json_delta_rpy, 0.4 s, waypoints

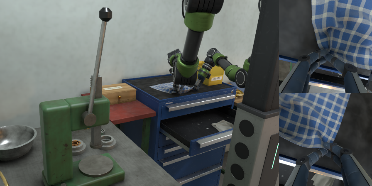R 555 -276 990, 39 0 -92, 43 -88 19, 0, tips 0 -4 145, 12 3 147, -12 3 147. L 548 -125 987, 0 -1 -100, 21 -98 1, 0, tips 0 8 145, 12 -4 147, -12 -3 147. Base. Camera -625 909 1489, 80 -51 -33, -52 -85 6

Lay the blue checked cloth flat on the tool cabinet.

{"right": {"position": {"x": -0.5, "y": 0.1, "z": -4.7}, "rotation": {"roll": -0.1, "pitch": 1.2, "yaw": 0.0}, "thumb": {"thumb_x": 0.0, "thumb_y": 25.5, "thumb_z": -16.1}, "index": {"index_x": 0.0, "index_y": -22.1, "index_z": -12.6}, "middle": {"middle_x": 0.0, "middle_y": -21.1, "middle_z": -11.9}}, "left": {"position": {"x": 0.7, "y": 0.1, "z": -10.3}, "rotation": {"roll": 0.1, "pitch": 0.1, "yaw": -2.0}, "thumb": {"thumb_x": 0.0, "thumb_y": -26.1, "thumb_z": -15.6}, "index": {"index_x": 0.0, "index_y": 21.4, "index_z": -11.8}, "middle": {"middle_x": 0.0, "middle_y": 20.6, "middle_z": -11.2}}, "base": {"forward": 0.1, "left": 0.1, "turn_left": 0.0}}
